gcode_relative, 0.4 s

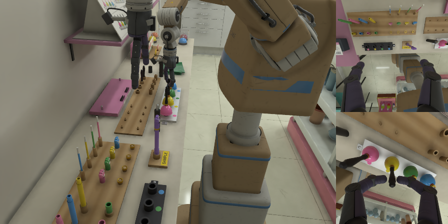R 314 -291 128, 0 -1 -100, 39 -92 1, 19, tips 0 -19 130, 0 17 130. L 342 225 409, 0 0 -100, 0 -100 0, 126, tips 0 75 146, 0 -74 147. Base. Camera 216 854 677, 7 -85 -52, -99 -10 3

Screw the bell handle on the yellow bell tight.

T1 G91 G1 X-0.1 Y-0.3 Z-0.9 A0.0 B0.1 C29.2 S8.7
T1 M100 (thumb) 0.0 4.9 -0.1
T1 M100 (index) 0.0 -4.8 0.1
T2 G91 G1 X0.0 Y-0.1 Z0.0
